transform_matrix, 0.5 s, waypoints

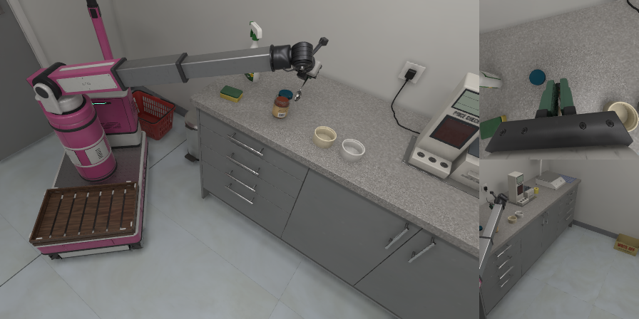R 261 1101 215, -51 52 -69, 71 70 0, 8. Camera 1193 615 796, -64 16 -75, 17 98 7
matrix: -0.485 0.711 -0.509 0.261 0.490 0.703 0.515 1.101 0.724 0.000 -0.690 0.215; gripper: 0.008

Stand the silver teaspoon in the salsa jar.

matrix: -0.253 0.708 -0.660 0.244 0.254 0.707 0.660 1.041 0.933 -0.001 -0.359 0.245; gripper: 0.000
